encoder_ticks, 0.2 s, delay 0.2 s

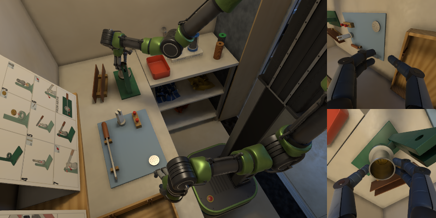R joints 38 31 59 -39 -90 -90, 490 -627 188, 1 2 -100, 61 79 2, 48, tips 0 -33 145, 12 32 147, -12 32 147. L joints -5 -2 105 -7 -92 -82, 498 120 198, 20 -56 -80, 6 83 -56, 28, tips 0 23 145, 12 -22 147, -12 -22 147. Torso joints 811. Base. Camera 553 363 993, -18 -58 -80, -94 33 -2
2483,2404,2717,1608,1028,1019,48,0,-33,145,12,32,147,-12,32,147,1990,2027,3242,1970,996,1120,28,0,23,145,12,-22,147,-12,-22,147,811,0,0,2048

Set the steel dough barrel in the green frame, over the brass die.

2484,2433,2659,1616,984,1120,33,0,-17,142,12,19,144,-12,19,144,1991,2027,3242,1971,997,1120,29,0,23,145,12,-22,147,-12,-22,147,811,0,0,2048
